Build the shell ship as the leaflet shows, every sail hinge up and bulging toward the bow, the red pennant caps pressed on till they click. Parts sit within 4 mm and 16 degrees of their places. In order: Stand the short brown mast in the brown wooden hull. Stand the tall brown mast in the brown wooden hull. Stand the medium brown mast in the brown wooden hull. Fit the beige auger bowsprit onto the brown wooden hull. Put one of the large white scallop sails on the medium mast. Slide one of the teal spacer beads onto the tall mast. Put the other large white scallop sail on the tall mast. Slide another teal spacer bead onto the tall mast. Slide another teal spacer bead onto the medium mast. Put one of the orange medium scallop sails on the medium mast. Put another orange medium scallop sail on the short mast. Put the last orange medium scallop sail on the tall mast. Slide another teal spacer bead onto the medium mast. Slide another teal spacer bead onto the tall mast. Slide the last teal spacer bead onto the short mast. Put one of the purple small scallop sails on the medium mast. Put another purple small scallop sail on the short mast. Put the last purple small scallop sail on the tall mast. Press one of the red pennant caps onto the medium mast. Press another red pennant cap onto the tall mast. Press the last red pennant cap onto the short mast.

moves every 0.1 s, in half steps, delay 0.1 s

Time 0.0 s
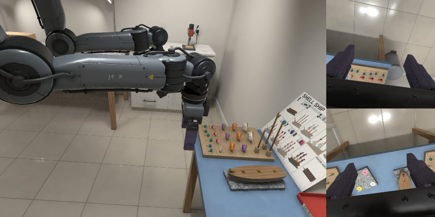C531 R524595371500600500503500600094e442532333 L497594464500600500503500600094e410546440

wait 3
Re507498490
hold
Re512496491
hold
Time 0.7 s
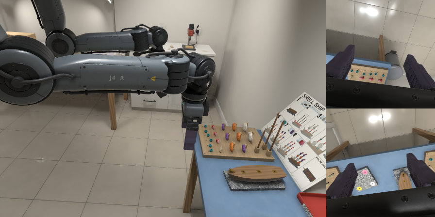C531 R524595371500600500503500600094e443532332 L497594464500600500503500600094e410546440

Re515492494
hold
hold
hold
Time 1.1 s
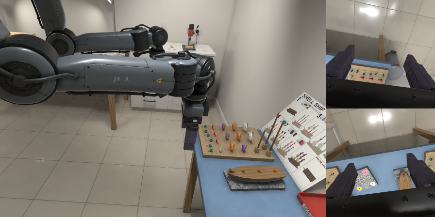C531 R524595371500600500503500600094e445531330 L497594464500600500503500600094e410546440

hold
B502500503
B506501509
B512503517
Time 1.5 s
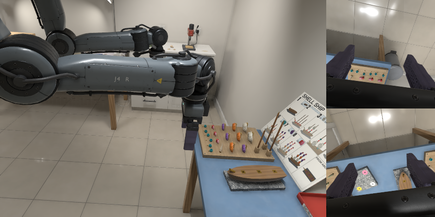C531 R524595371500600500503500600094e446531330 L497595464500600500503500600094e410546440

B517505525
B522506532
B527506538
B531507545
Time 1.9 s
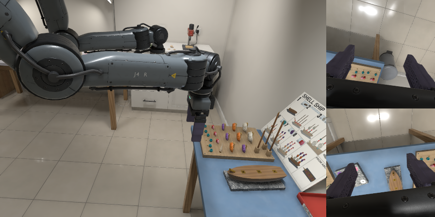C531 R531595383500600500495500600094e456531336 L497595473500600500495500600094e412546443

B521511551
B508516557
B501520562
B503522567
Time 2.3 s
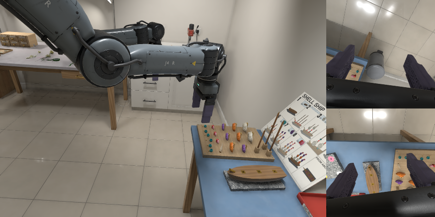C531 R538595409500600500480500598094e470530351 L490594493500600500480500598094e410546450

B507525571
B510529574
B513532577
B517534579
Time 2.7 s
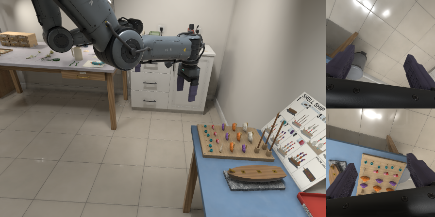C531 R528595448500600500459500591094e475530378 L463595520500600500459500591094e395546460

B520535580
B524536581
B527536581
B530536580
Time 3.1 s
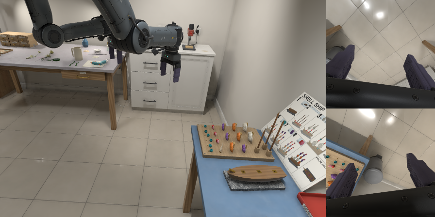C531 R511595495500600500438500578094e477530413 L430595548500600500437500578094e379546474

B534535579
B536532576
B537530573
B537527569
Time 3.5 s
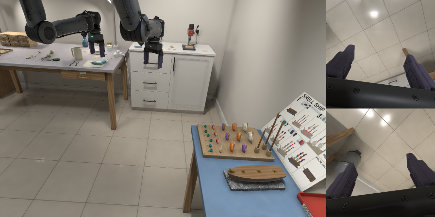C531 R488595540500600500420500560094e475530452 L396594572500600500420500560094e366546486

B537524566
B536520561
B535517555
B532514549
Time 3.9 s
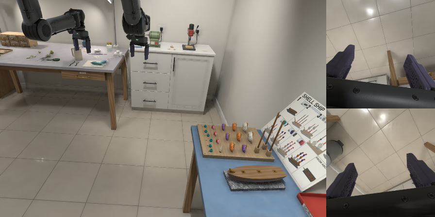C531 R465595574500600500410500543094e470530486 L368594586500600500410500543094e356546497

B528511543
B524508537
B520506530
B515504523
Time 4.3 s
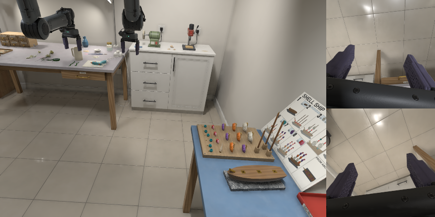C531 R448595594500600500405500530094e466530508 L351594593500600500405500530094e351546503

B510503515
B505501507
hold
hold
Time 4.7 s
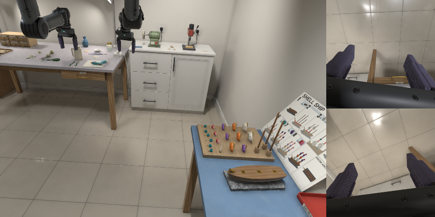C531 R441595601500600500403500525094e464530516 L345594595500600500403500525094e349546505

hold
hold
hold
hold
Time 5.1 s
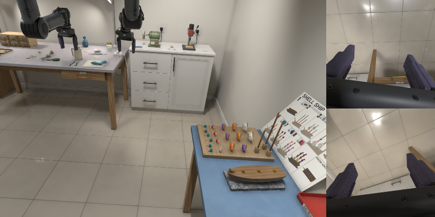C531 R442595601500600500403500525094e464531515 L345594595500600500403500525094e349546505

hold
R502502501502504501500
R506504502504508505500
R513506502504512508500
R521508506507518510500
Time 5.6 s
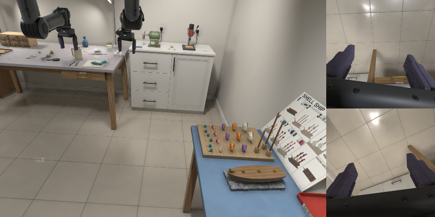C531 R443596601497600502404497529094e464531515 L345594595500600500403500525094e349546505

R530510507512526511500e504520468
R542514504512530511500e503526460
R558516503514536511500e505526456
R579514502517542510500e509528449
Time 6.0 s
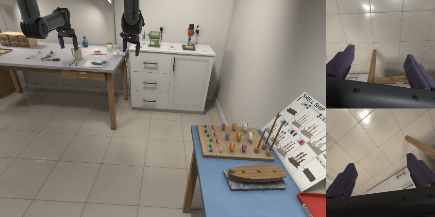C531 R450599603490599511413486547094e465535509 L345595595500600500403500525094e349546505

R599514495521546508500e509528442
R626516482522552504500e511528433
R655514467522558497500e513526427
R685510444523562490500e511526418
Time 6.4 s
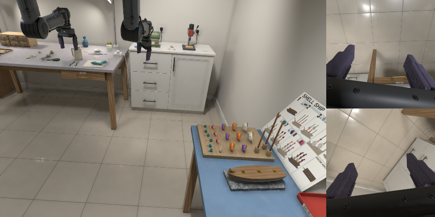C531 R475602600493595530438472573094e467541496 L345594595500600500403500525094e349546505

R718500414523568482500e512524411
R752484372523570472500e515518404
R778462331519568459500e519512402
R781440301507558448500e525506414
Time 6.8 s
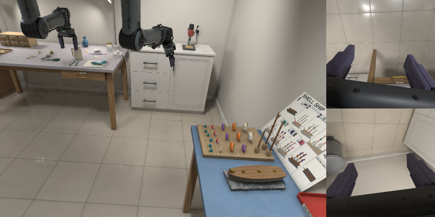C531 R527600576527587541475465590094e469546477 L345594595500600500403500525094e349546505

R757420296494542445500e528502436
R725414309480526450500e533498463
R692420329467512457500e538498489
R659432352460500467500e538498509
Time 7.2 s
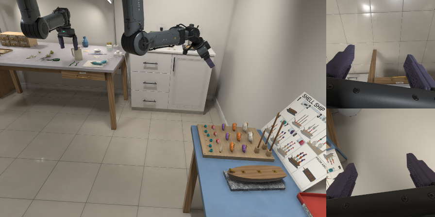C531 R580583532567571523490479597094e474547462 L345594595500600500403500525094e349546505

R634446368455492476500e539496522
R614456376454490485500e538494529
R600456378457492490500e541494536
R587454375462496494500e543492540
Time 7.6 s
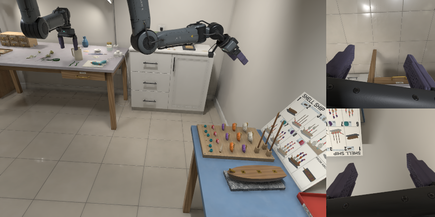C531 R609571502577563504483514598094e483546466 L345594595500600500403500525094e349546505

R576448372467502497500e547488543
R565442371474506501500e554482551
R550440375482512504500e558476559
R533444377492518507500e563468563
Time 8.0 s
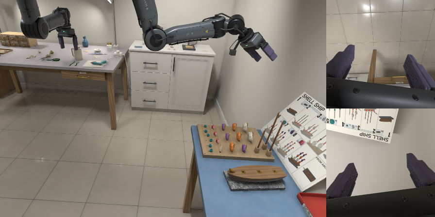C531 R625558472578562488486535593094e493543475 L345594595500600500403500525094e349547505

R513452387503520510500e565460564
R496466399510520510500e563454563
R484480418514518511500e562450557
R475490434519514512500e561448549
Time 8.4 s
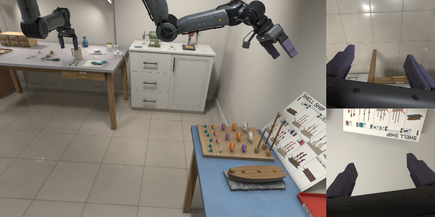C531 R626549448571567480498531595094e507535489 L345594595500600500403500525094e349546505

R474496448520510510500e559446542
R473500462518508509500e555444534
R473502472517504508500e548446526
R476502479516502505500e544450518
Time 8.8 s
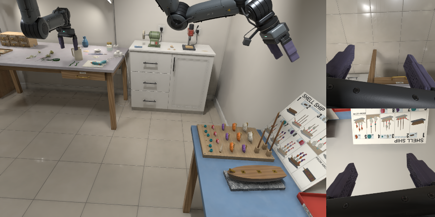C531 R620548436566574485503518598094e520523498 L345594595500600500403500525094e349547505

R478500486515502504500e540454513
R480500490513502502500e536458509
R483500492512500501500e529462504
R486500495509498502500e526468502
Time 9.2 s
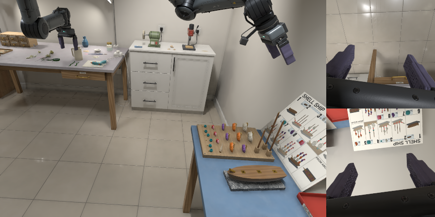C531 R615548433564576492504507600094e529513502 L345594595500600500403500525094e349547505

R490500497507500500500e521472498
R491500498507500500500e517478500
R491500498e514482498
R496500499503500500500e508488499
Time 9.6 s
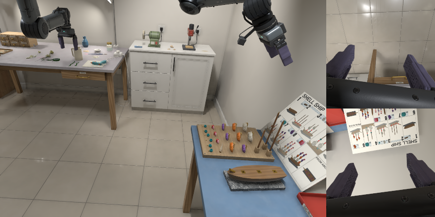C531 R612548432564577497503501600094e533507502 L345594595500600500403500525094e349546505

R497500500503500500500e504496498
Re502498497
hold
hold
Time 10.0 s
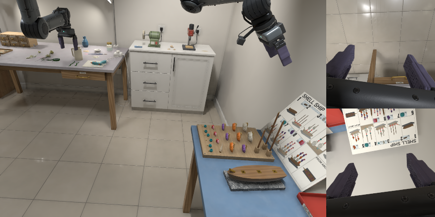C531 R612548432564577498503500600094e535505502 L345594595500600500403500525094e349547505

R500502500
R500506500 L500504500
R500512500e500510500 L500512500e500510500
R500518500e501520498 L500518500e500520500
R500524500e501528498 L500524500e500528500
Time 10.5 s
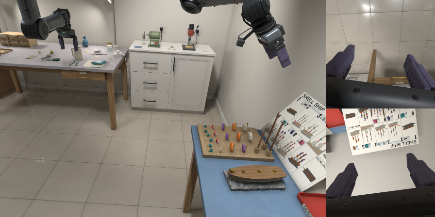C531 R612550432564577498503500600094e534506502 L345596595500600500403500525094e349547505

R500530500e501532498 L500530500e500532500
R500536500e500538500 L500538500e500538500
R500542500e500542500 L500544500e500540500
R500550500e499542502 L500548500e501540498
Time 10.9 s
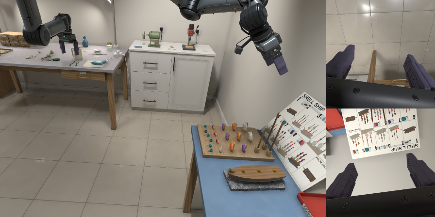C531 R612557432564577498503500600094e535513502 L345604595500600500403500525094e349555505

R500550500e499540502 L500548500e501540498
R502544501e499540502 L500546500e500540500
R502540501e500540500 L500540500e500540500
R500538500e500540500 L500538500e500540500
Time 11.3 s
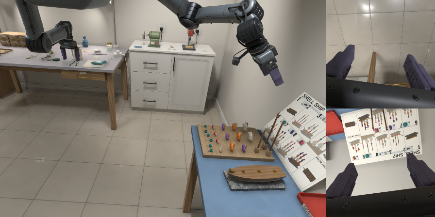C531 R612568432564577498503500600094e534522502 L345615595500600500403500525094e349564505

R500540500e500540500 L500540500e500540500
R500540500e500540500 L500540500e500540500
R500538500e501540498 L500538500e500540500
R500540500e500540500 L500540500e500540500
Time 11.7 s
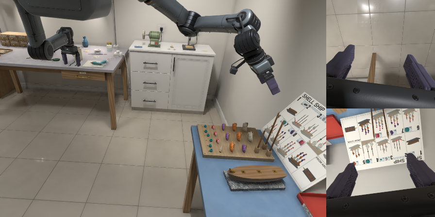C531 R612577432564577498503500600094e534531503 L345624595500600500403500525094e349573505

R500540500e500540500 L500538500e500540500
R500540500e500540500 L500540500e500540500
R500540500e500540500 L500540500e500540500
R500538500e501540498 L500538500e500540500
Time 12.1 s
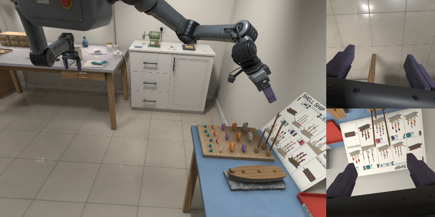C531 R612586432564577498503500600094e534540503 L345633595500600500403500525094e349582505

R500540500e500540500 L500540500e500540500
R500540500e500540500 L500542500e500540500
R500540500e500540500 L500540500e500540500
R500542500e500542500 L500540500e500540500
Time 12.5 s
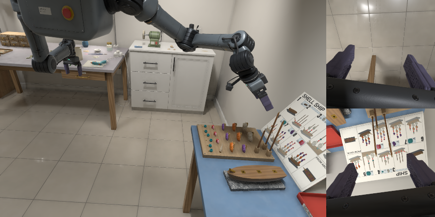C531 R612595432564577498503500600094e534549503 L345642595500600500403500525094e349591505

R500540500e500542500 L500540500e500540500
R500538500e501540498 L500538500e500540500
R500540500e500540500 L500540500e500540500
R500542500e500540500 L500542500e500540500
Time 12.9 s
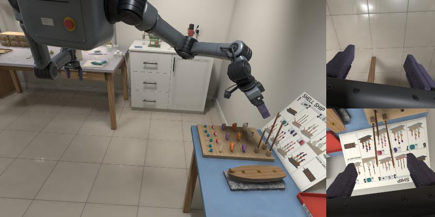C531 R612604432564577498503500600094e534558502 L345651595500600500403500525094e349600505

R500540500e500540500 L500540500e500540500
R500538500e500540500 L500538500e500540500
R500538500e500540500 L500538500e500540500
R500538500e500540500 L500538500e500540500
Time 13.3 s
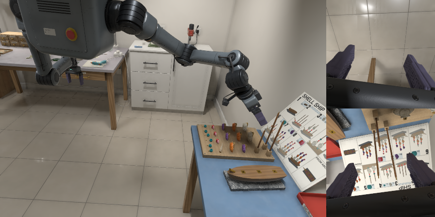C531 R612613432564577498503500600094e534567502 L345660595500600500403500525094e349609505

R500540500e500540500 L500540500e500540500
R500542500e500540500 L500542500e500540500
R500542500e500540500 L500540500e500540500
R500540500e500540500 L500540500e500540500
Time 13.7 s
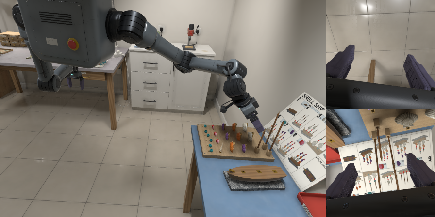C531 R612622432564577498503500600094e534576502 L345669595500600500403500525094e349618505

R500538500e501540498 L500538500e500540500
R500538500e500540500 L500540500e500540500
R500538500e501540498 L500538500e500540500
R500532500e502540497 L500532500e497540500
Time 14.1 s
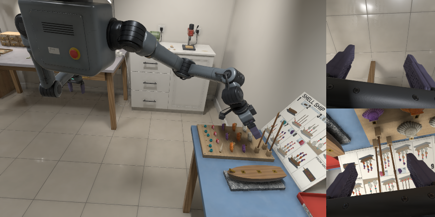C531 R612631432564577498503500600094e534585502 L345678595500600500403500525094e349627505

R500524500e502536497 L500524500e497536500
R500518500e501524498 L500518500e500524500
R500512500e501512498 L500512500e500512500
hold
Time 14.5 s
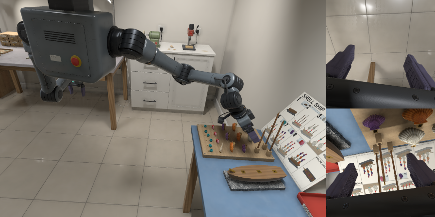C531 R612636432564577498503500600094e535593502 L345682595500600500403500525094e349635505

hold
R503504500500500500460
R510518500500500500460
R520532500500498500460
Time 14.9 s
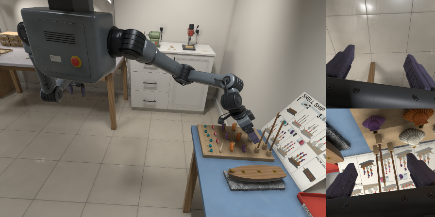C531 R613637432564577498503500600094e535593502 L345683595500600500403500525094e349635505

R527538500
R527536498500500500460
R517522500500502500462
R504508501
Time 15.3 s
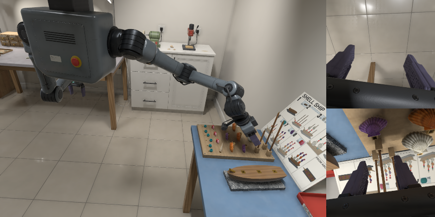C531 R618645432564577499502499600042e536592501 L345683595500600500403500525094e349635505

hold
hold
R510512500
R521524498
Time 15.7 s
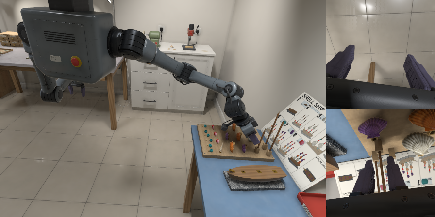C531 R618645432564577498503500600026e536592502 L345683595500600500403500525094e349635505

R524526498498498499500
R520524500498500499474
R513518500
R506510499500500500500
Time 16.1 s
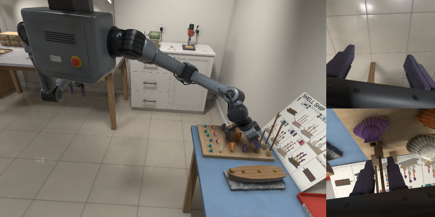C531 R623651432564577498503500600026e537591500 L345683595500600500403500525094e349635505

hold
R500500500
hold
hold
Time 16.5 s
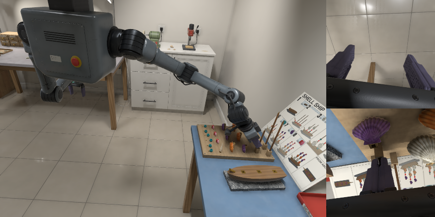C531 R624652432564577498503500600004e538590500 L345683595500600500403500525094e349635505

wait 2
R500490500e504492501
R500476500
R500460500
R501450496
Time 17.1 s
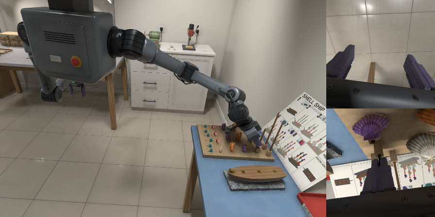C531 R624649432564576498503500600004e538589500 L345683595500600500403500525094e349635505

R501454466500496500500
R502466431500494500500
R503478410500492500500e532500414
R502488401500490500500e531494403
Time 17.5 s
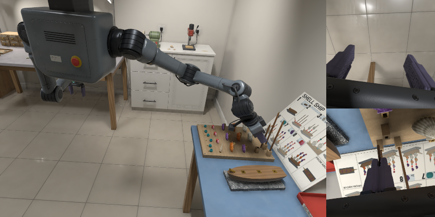C531 R624640425564576499500501600004e541591493 L345683595500600500403500525094e349635505

R502496398502492501500
R501500403500492500500
R504502418
R504504438500498500500
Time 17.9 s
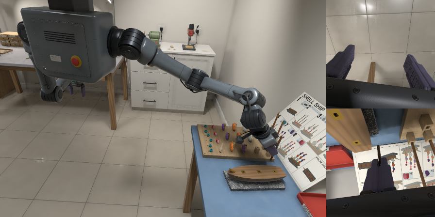C531 R624638402564577504493500600004e546589471 L345683595500600500403500525094e349635505

R503504467
hold
hold
hold
